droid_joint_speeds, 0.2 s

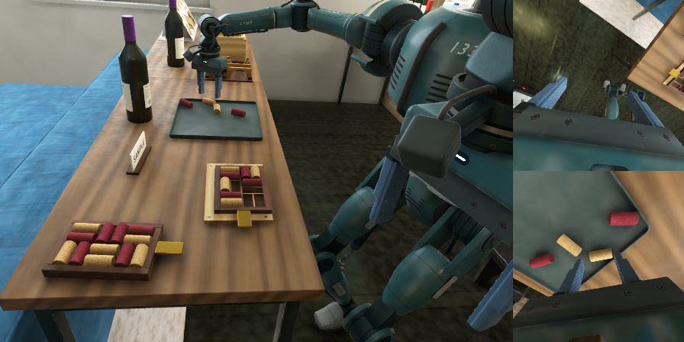R joints 87 81 -96 77 -88 82 -45, 411 -572 873, 0 1 -100, 65 -76 -1, 55. L joints -32 132 34 88 125 -86 20, 467 361 1087, 0 0 -100, 0 -100 0, 110. Torso joints 352. Base. Camera 698 490 1302, -35 -75 -56, -93 37 8

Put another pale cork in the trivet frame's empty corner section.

[-0.01, 0.00, 0.00, -0.03, 0.01, 0.00, -0.03, 0.50, 0.00, 0.00, 0.00, 0.00, 0.00, 0.00, 0.00, 0.00, 0.000, 0.000, 0.000, 0.00]
